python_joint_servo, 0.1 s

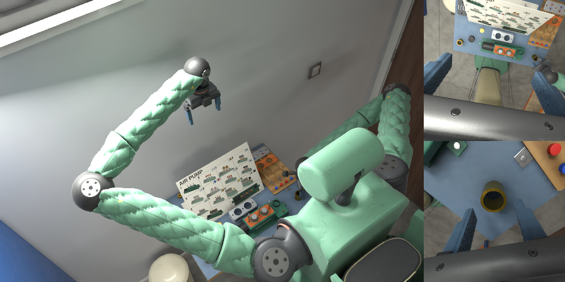R joints 75 59 -123 132 -131 64 25, 432 -258 75, 0 0 -100, 86 -50 0, 52. L joints 120 42 -91 113 -63 98 -107, 632 111 709, 0 0 -100, 0 -100 0, 110. Torso joints 896. Base. Camera -205 496 1636, 58 -28 -76, -53 -84 -10
right.servo_j([1.300, 1.038, -2.139, 2.310, -2.279, 1.117, 0.441])
right.gripper.move(0.052)
left.servo_j([2.087, 0.726, -1.596, 1.974, -1.095, 1.708, -1.865])
left.gripper.move(0.110)
torso.move(0.896)
base.move(0.000, 0.000, 0.000)

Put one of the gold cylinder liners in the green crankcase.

right.servo_j([1.301, 1.036, -2.139, 2.309, -2.277, 1.118, 0.441])
left.servo_j([2.086, 0.726, -1.596, 1.972, -1.096, 1.708, -1.867])
